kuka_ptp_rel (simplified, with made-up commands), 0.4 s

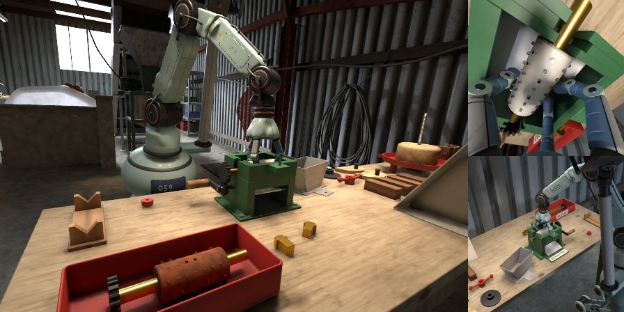R joints -23 16 105 -10 45 29, 437 170 122, 9 -2 -100, 100 1 9, 49, tips 0 -57 147, 15 14 140, -15 14 139. Torso joints 158. Base. Camera 996 -246 314, -85 48 -22, 49 87 5

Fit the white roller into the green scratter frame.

GRIP(47.8)
SET_thumb({thumb_x 0.0, thumb_y 0.5, thumb_z 0.0})
SET_index({index_x -15.1, index_y -4.5, index_z 1.7})
SET_middle({middle_x 14.3, middle_y -5.5, middle_z 1.6})
